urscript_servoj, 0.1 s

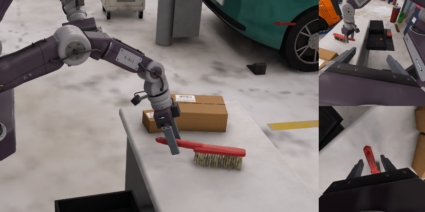R joints -8 57 63 -15 41 37, 637 -152 56, 34 -12 -93, 34 94 0, 62. L joints 28 24 109 53 83 30, 396 135 239, 9 -85 -52, -98 2 -19, 110. Torso joints 758. Camera 190 -1471 927, 25 85 -47, 97 -25 6
servoj([-0.1372, 1.0018, 1.1060, -0.2564, 0.7215, 0.6502]) # right
rq_move(112) # right
servoj([0.4944, 0.4190, 1.8984, 0.9168, 1.4544, 0.5264]) # left
rq_move(0) # left
set_torso([0.758])

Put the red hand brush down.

servoj([-0.1391, 0.9985, 1.1155, -0.2655, 0.7134, 0.6596]) # right
rq_move(103) # right
